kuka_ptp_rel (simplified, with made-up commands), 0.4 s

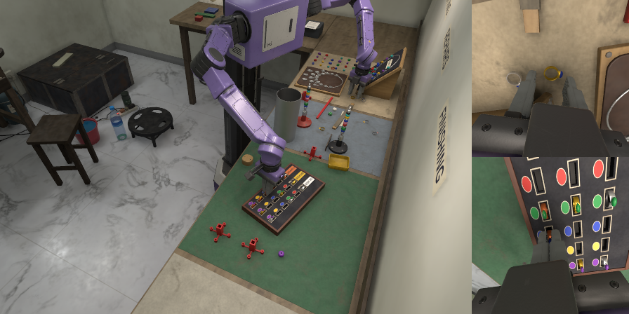R joints 102 52 41 74 -51 -66 -68, 545 -432 48, 0 0 -100, 99 13 0, 5. L joints 116 83 28 122 -89 -68 -25, 350 365 20, 0 0 -100, -100 -8 0, 41. Torso joints 803. Base. Camera 1039 -968 930, -56 44 -70, 63 78 -1

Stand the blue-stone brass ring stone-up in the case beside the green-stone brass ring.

R: PTP_REL {A1 0.18, A2 0.08, A3 -0.29, A4 0.48, A5 -0.33, A6 0.37, A7 0.25}
R: GRIP(0.4)
L: PTP_REL {A1 -0.37, A2 -0.21, A3 -0.31, A4 -0.24, A5 -0.58, A6 0.91, A7 -0.14}
